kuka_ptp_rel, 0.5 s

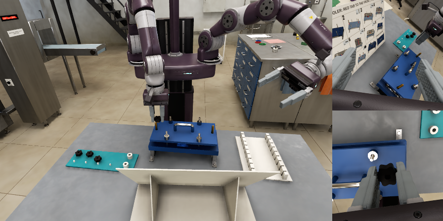R joints -19 25 31 91 -1 32 -162, 437 -59 223, 1 0 -100, 3 -100 0, 28. L joints 41 51 8 68 -123 -93 -115, 513 329 372, 27 -88 -40, -87 -40 29, 94. Torso joints 849. Base. Camera 1075 39 651, -85 -8 -52, -7 100 -4

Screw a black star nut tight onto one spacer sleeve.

R: PTP_REL {A1 -3.10, A2 3.19, A3 0.11, A4 -2.47, A5 -0.45, A6 -0.66, A7 0.97}
R: GRIP(0.0)
L: PTP_REL {A1 -0.01, A2 -0.09, A3 0.03, A4 0.10, A5 0.00, A6 0.04, A7 -0.04}
